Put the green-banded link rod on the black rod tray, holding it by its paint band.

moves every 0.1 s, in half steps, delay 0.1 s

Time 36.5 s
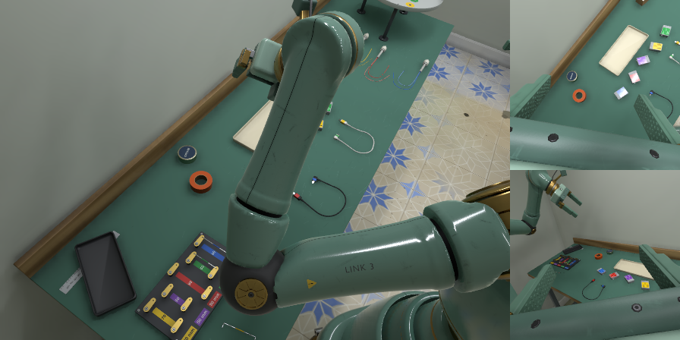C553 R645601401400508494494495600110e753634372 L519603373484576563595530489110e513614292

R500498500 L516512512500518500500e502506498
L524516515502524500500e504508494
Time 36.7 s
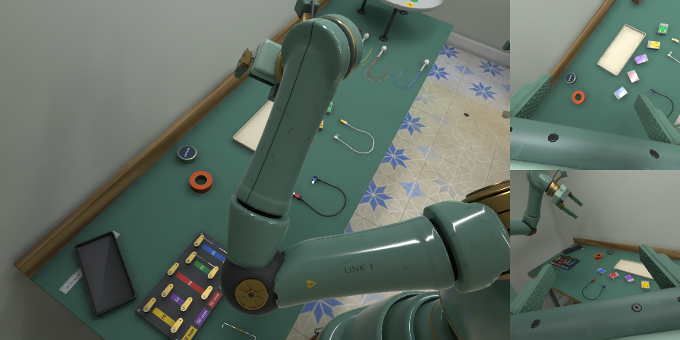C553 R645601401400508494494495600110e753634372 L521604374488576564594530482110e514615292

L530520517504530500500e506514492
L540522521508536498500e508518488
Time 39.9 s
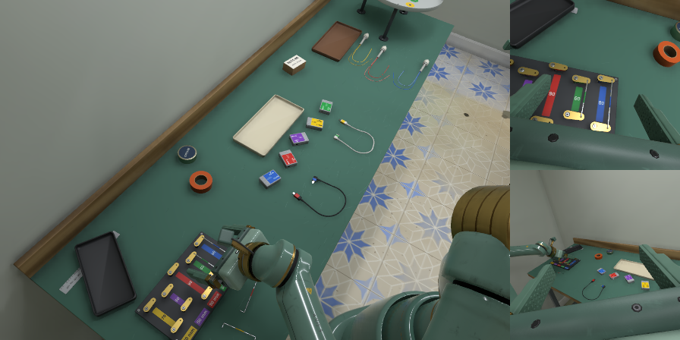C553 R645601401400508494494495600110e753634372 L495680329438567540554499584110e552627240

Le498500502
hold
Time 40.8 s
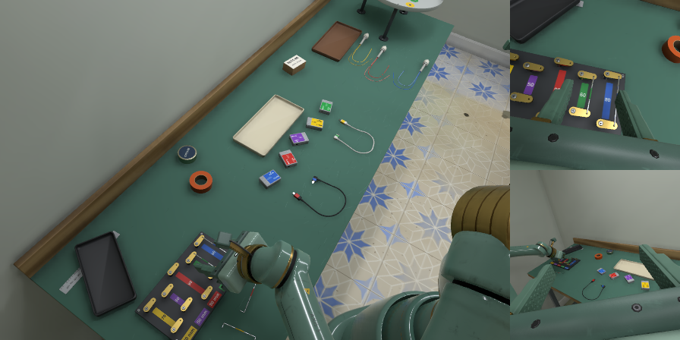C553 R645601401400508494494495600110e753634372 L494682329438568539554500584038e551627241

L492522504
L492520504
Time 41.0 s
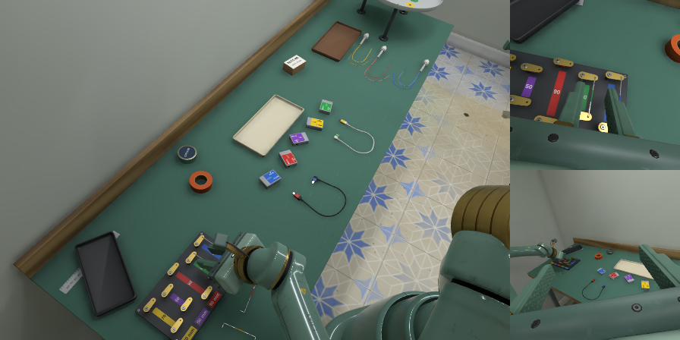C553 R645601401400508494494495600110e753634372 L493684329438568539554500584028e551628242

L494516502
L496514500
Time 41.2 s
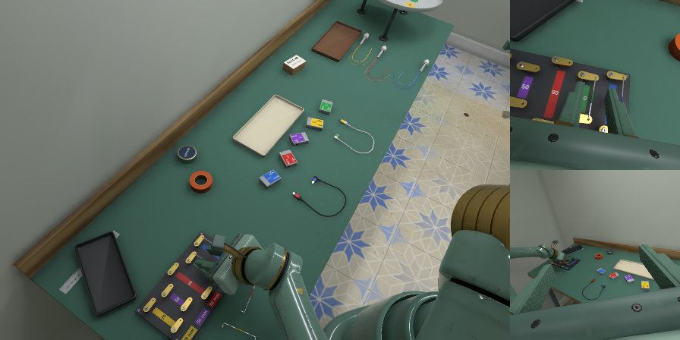C553 R645601401400508494494495600110e753634372 L492686330438568539554500584028e550629243

L498510500
L500506502
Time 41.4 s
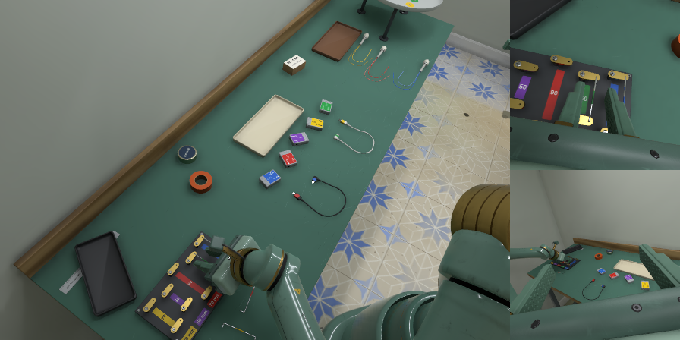C553 R645601401400508494494495600110e753634372 L492688330438568539554500584028e550630244

hold
hold
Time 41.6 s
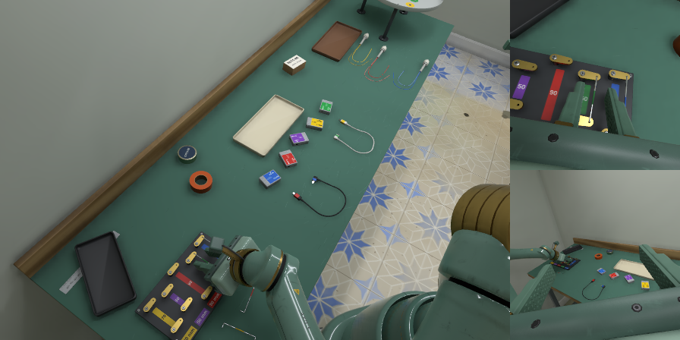C553 R645601401400508494494495600110e753634372 L492688330438568539554500584028e550630244

L500500498500500500472
hold
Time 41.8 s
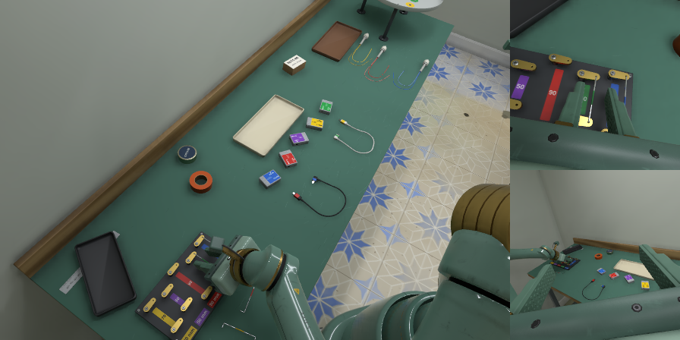C553 R645601401400508494494495600110e753634372 L492688330438568539554500584027e550630244

hold
hold
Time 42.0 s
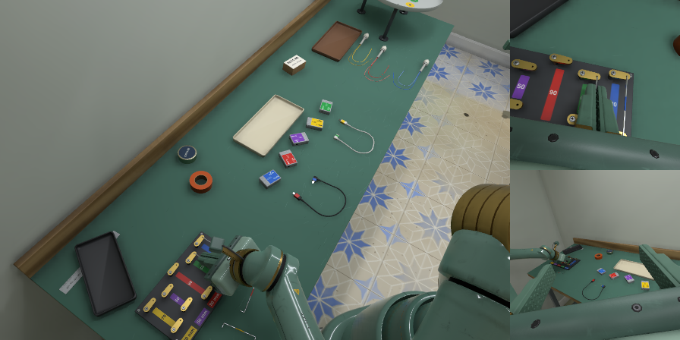C553 R645601401400508494494495600110e753634372 L492689330438568539554500584001e550630244

hold
L500498500
L500496500
L500492500
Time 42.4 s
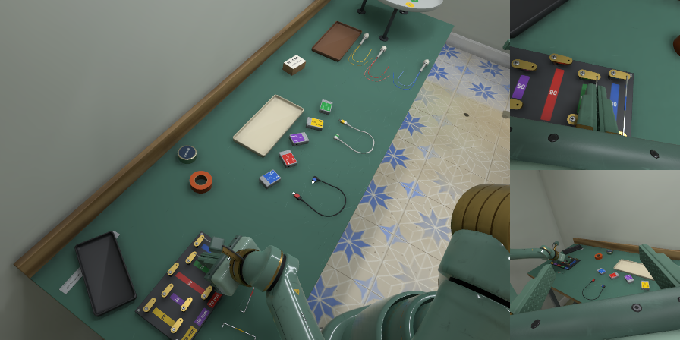C553 R645601401400508494494495600110e753634372 L492688330438568539554500584001e550630244

L500492500
L500490500
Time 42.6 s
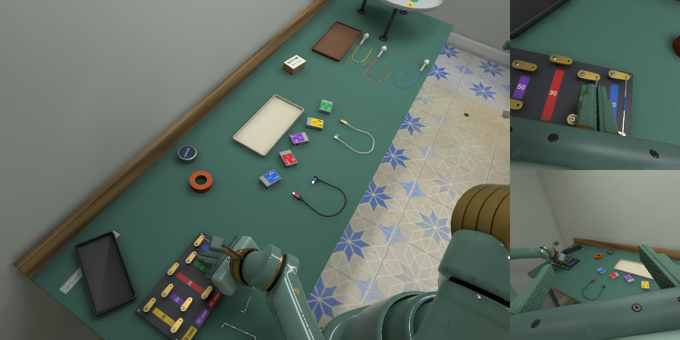C553 R645601401400508494494495600110e753634372 L492688330438568539554500584001e550630244

L500488500
L500484500
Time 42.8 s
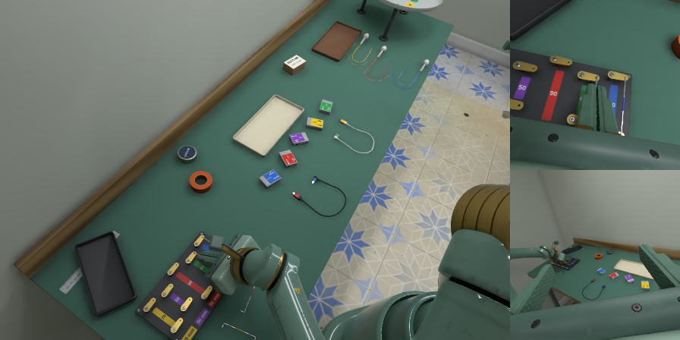C553 R645601401400508494494495600110e753634372 L492687330438568539554500584001e550629243

L500480500
L500474500
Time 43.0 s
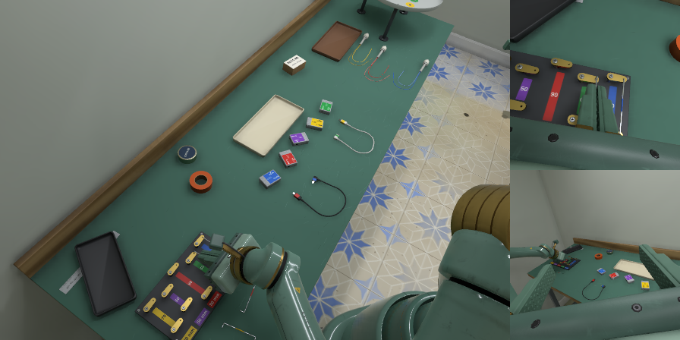C553 R645601401400508494494495600110e753634372 L492685330438568539554500584001e549628243

L498468498
L500478500
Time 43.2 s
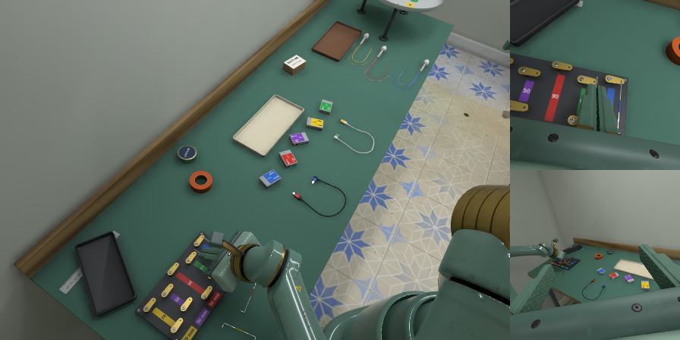C553 R645601401400508494494495600110e753634372 L492682330438568539554500584001e548626242

L500492500
hold
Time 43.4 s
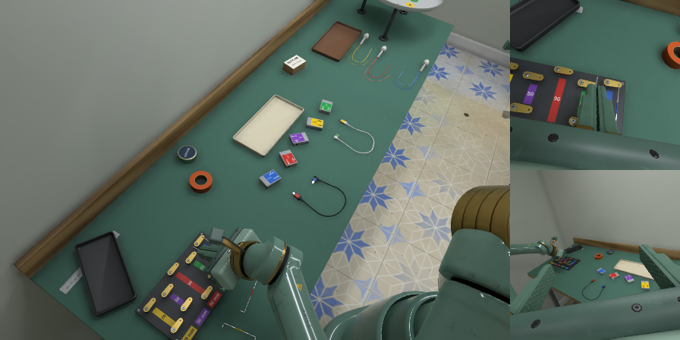C553 R645601401400508494494495600110e753634372 L492680330438568539554500584001e548625242

hold
L478492496e492492500
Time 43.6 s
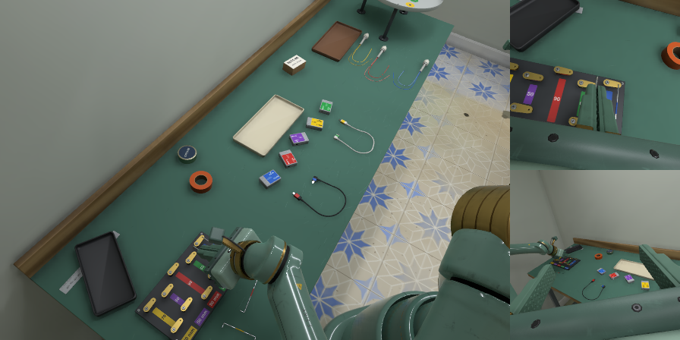C553 R645601401400508494494495600110e753634372 L492680330438568539554500584001e548625242

L452484493e478480502
L426484490
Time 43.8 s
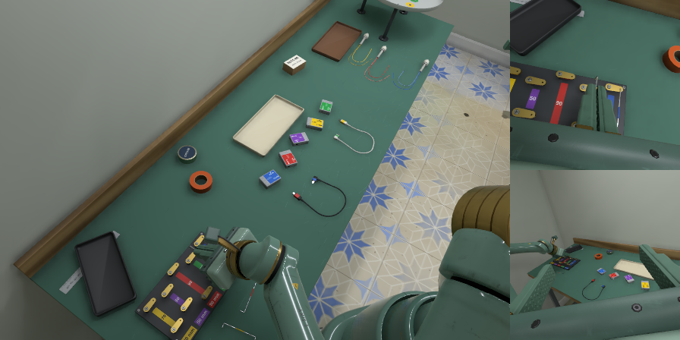C553 R646601401400508494494495600110e753634372 L487678329438568539554500584001e546623242

L410490486
L402494486e464484521
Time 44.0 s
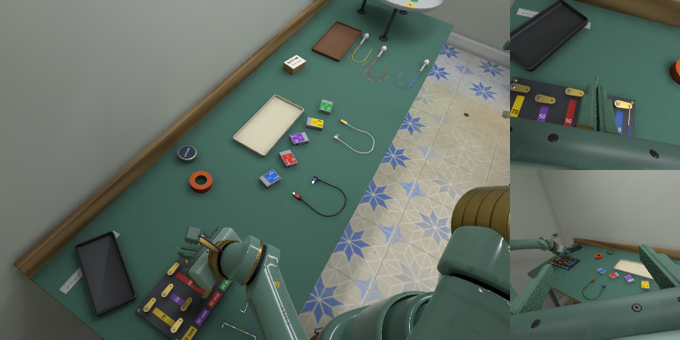C553 R645601401400508494494495600110e753634372 L477677328439568539554500584001e540619244

L400498486e465490527
L400506486e453474533
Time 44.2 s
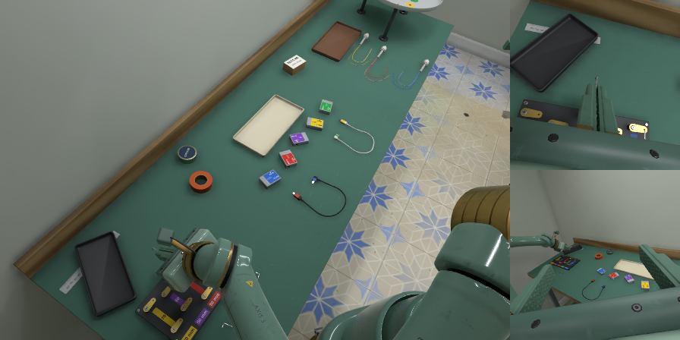C553 R645601401400508494494495600110e753634372 L466677327439568540554500584001e536618247

L400512486e447468541
L410516486
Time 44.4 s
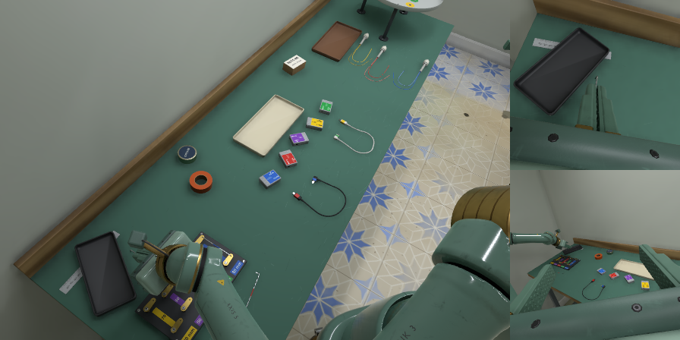C553 R645601401400508494494495600110e753634372 L454679326439568540554500584001e530614252

L424518488
L444518489
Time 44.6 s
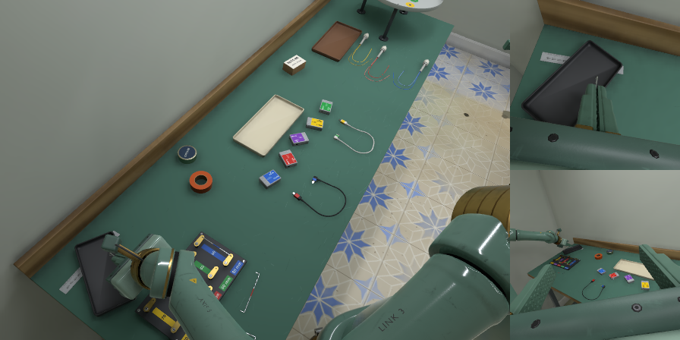C553 R645601401400508494494495600110e753634372 L446681324439568540554499584001e525611257

L460516491
L480508494
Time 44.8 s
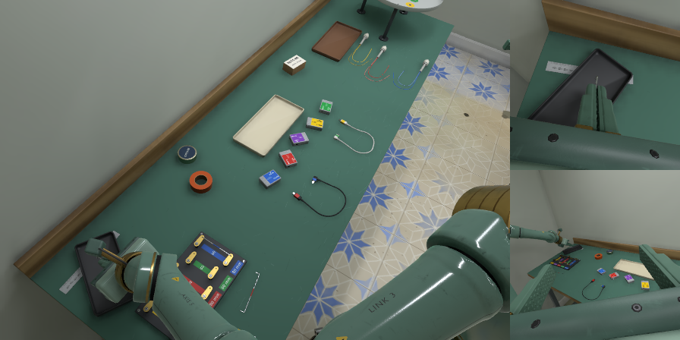C553 R645601401400508494494495600110e753634372 L441683324439568540554500584001e522609261

L494502498
hold
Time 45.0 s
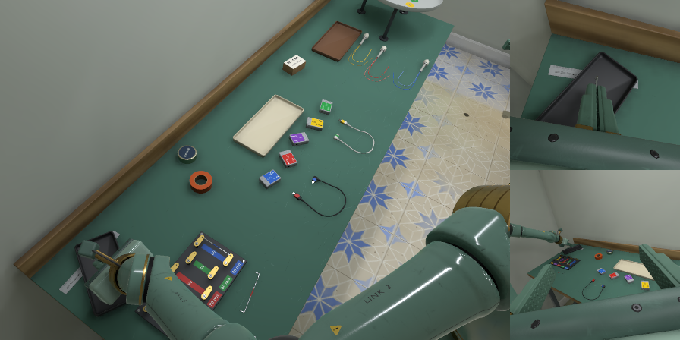C553 R645601401400508494494495600110e753634372 L440683323439568540554500584001e521608262

hold
L500510500
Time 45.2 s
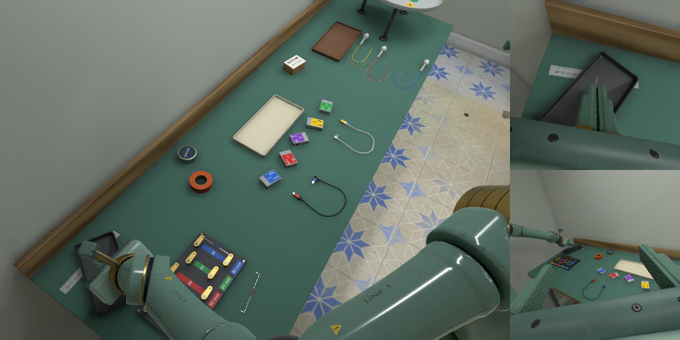C553 R645601401400508494494495600110e753634372 L440683323439568540554500584001e521608262

L498518500
L496522500500498502500
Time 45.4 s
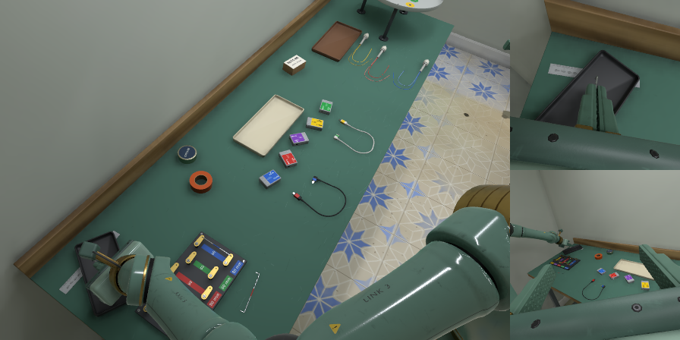C553 R645601401400508494494495600110e753634372 L440685324439568540554500584001e521609263

L498524500
L500520500
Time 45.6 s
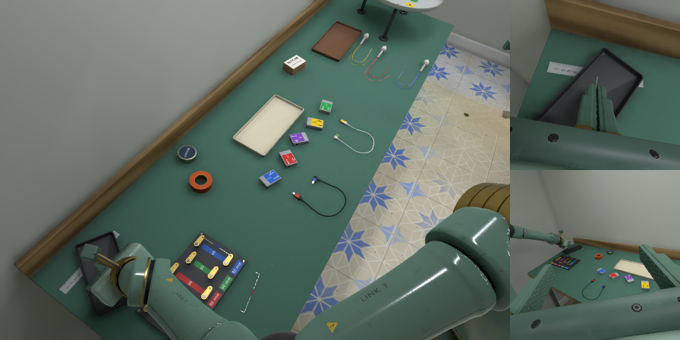C553 R645601401400508494494495600110e753634372 L440688324438568539553500585001e521612264

L500516500
L500512500
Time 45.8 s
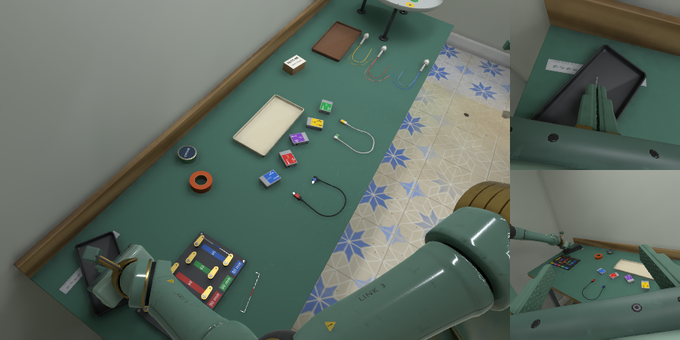C553 R645601401400508494494495600110e753634372 L439690324438568539553500585001e521614264

L502506500
L502502498
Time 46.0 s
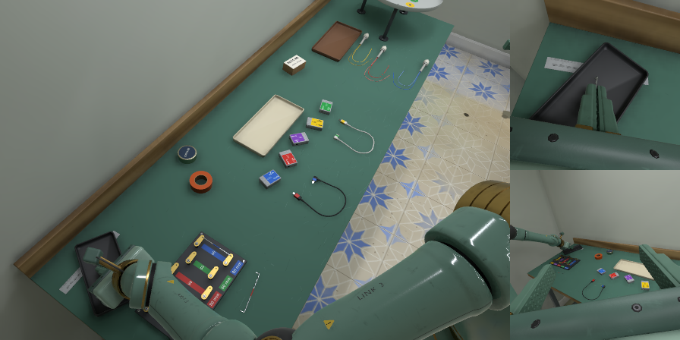C553 R645601401400508494494495600110e753634372 L440691324438568539553500585001e521614265

hold
hold
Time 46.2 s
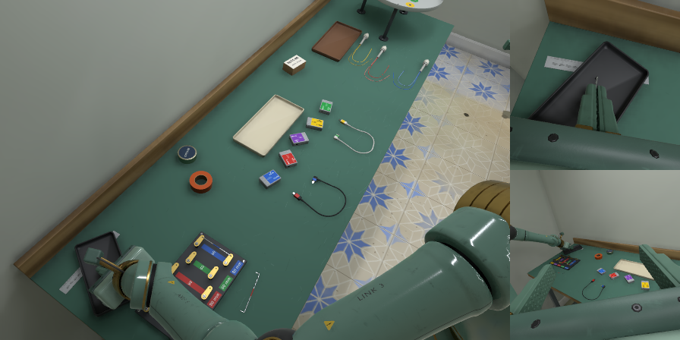C553 R645601401400508494494495600110e753634372 L440691324438568539553500585001e522614265

hold
L500500500500500500529
hold
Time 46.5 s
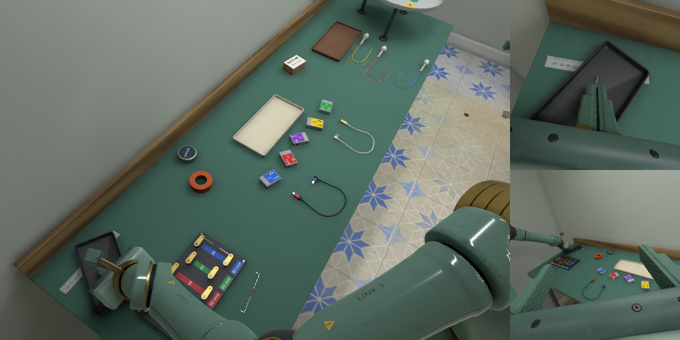C553 R645601401400508494494495600110e753634372 L440691324438568539553500585003e522614265

hold
hold
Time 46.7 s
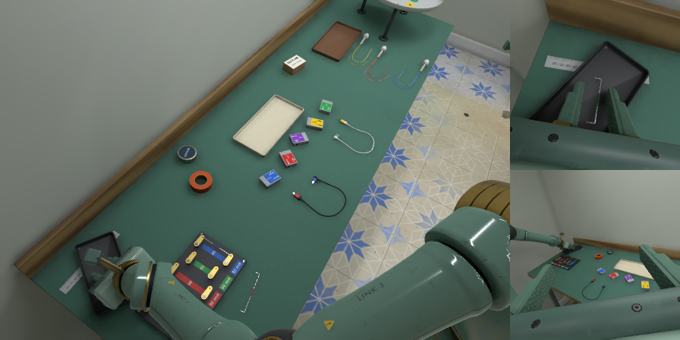C553 R645601401400508494494495600110e753634372 L440691324438568539553500585030e522614265

L500490500
L500474500500500498500
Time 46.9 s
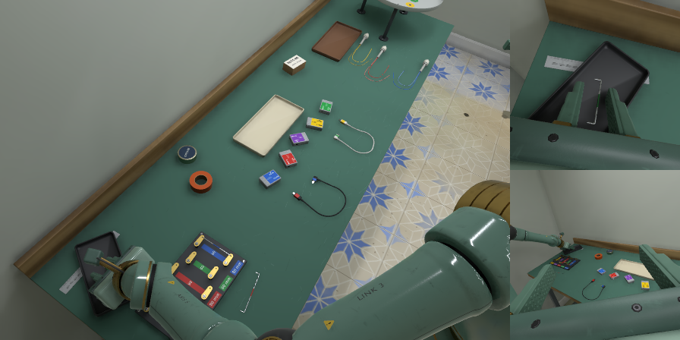C553 R645601401400508494494495600110e753634372 L440691324438568539553500585030e521614264

L504456498500500498510
L514440494e507466466
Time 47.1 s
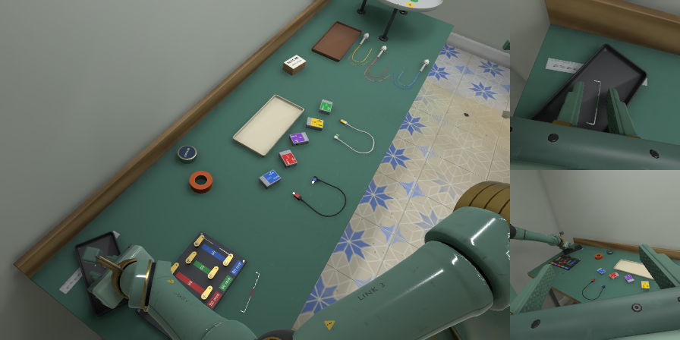C553 R645601401400508494494495600110e753634372 L440687324438568539553500585030e521610263

L524434487500500500513e529490447
L532434481e543510441
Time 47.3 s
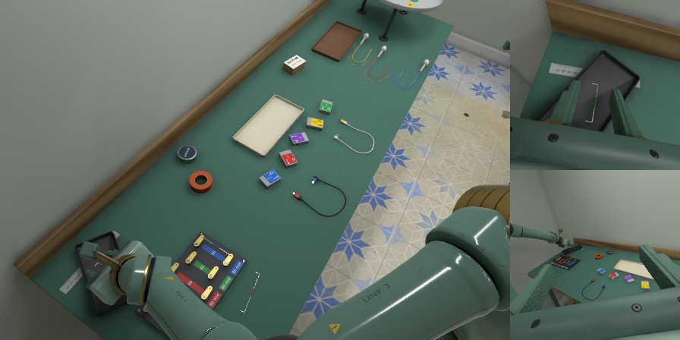C553 R645601401400508494494495600110e753634372 L442680323438569539553500585051e524608257

L534444477500500500507e545516447
L530458479e541520459
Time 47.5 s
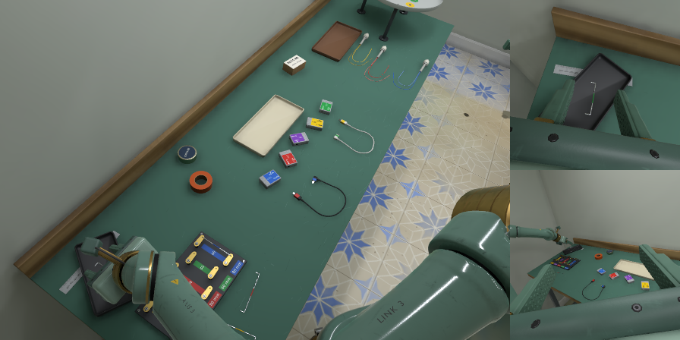C553 R645601401400508494494495600110e753634372 L445673320438568539553500585059e529609251

L520476488e527516475
L510490494e514512490
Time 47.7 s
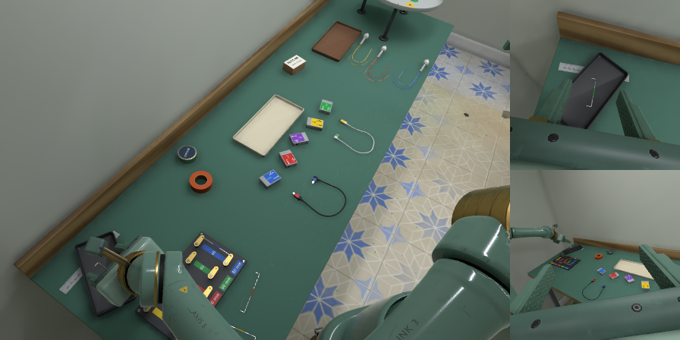C553 R645601401400508494494495600110e753634372 L448669318438568539553500585059e532611248

L502498498
hold
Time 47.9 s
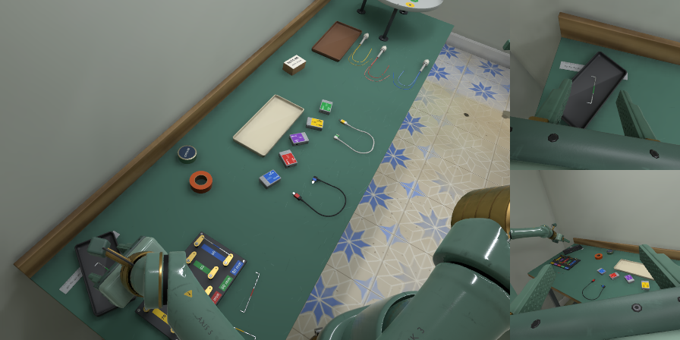C553 R645601401400508494494495600110e753634372 L449668318438568538553501585059e533612248

hold
hold
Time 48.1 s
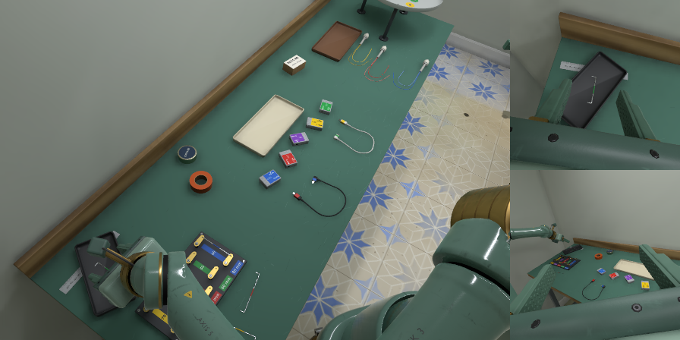C553 R645601401400508494494495600110e753634372 L449668318438568539553500585059e533612248

hold
hold
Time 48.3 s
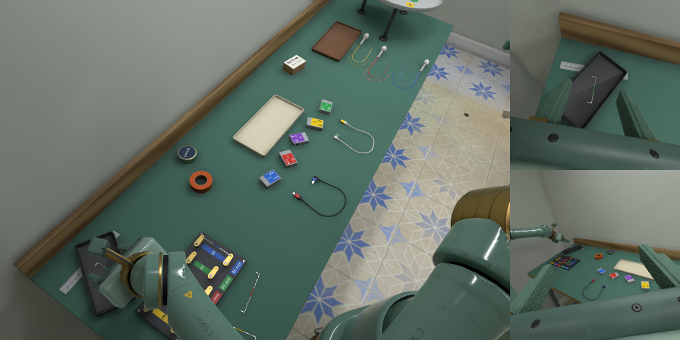C553 R645601401400508494494495600110e753634372 L449668318438568539553500585059e533612248

hold
hold
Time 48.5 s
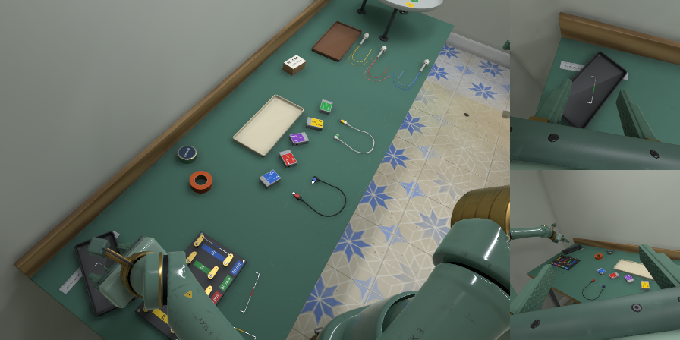C553 R645601401400508494494495600110e753634372 L449668318438568539553500585059e533612248

hold
hold
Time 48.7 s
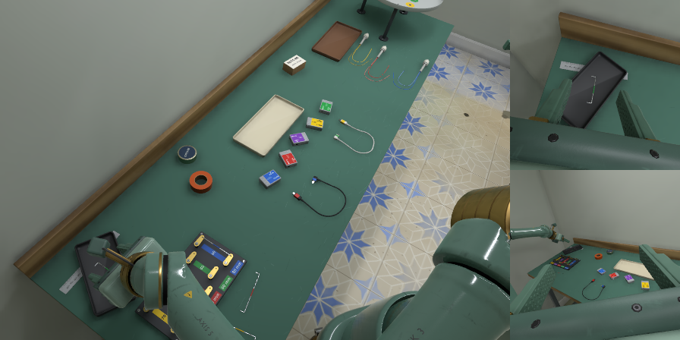C553 R645601401400508494494495600110e753634372 L449668318438568539553500585059e533612248

done
